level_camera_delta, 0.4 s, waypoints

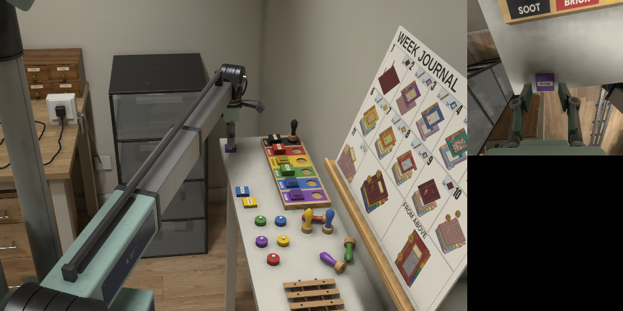R 13 897 1528, 0 100 0, 3 0 -100, 48. Base. Camera 1788, 1 53 85, 100 -3 0

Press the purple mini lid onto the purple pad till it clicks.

R500522500 B499500500
